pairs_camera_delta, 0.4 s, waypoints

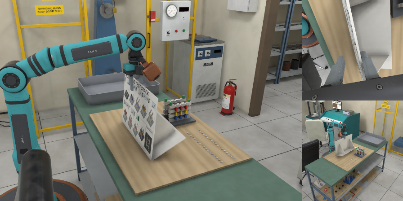R -71 -63 1337, -1 92 39, 92 -15 37, 34. Base. Camera 758, 1 -92 -39

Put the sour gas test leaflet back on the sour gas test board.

position x=+60 y=-2 z=+27 grip=-1 | base forward=+0 left=+0 turn_left=+0.0
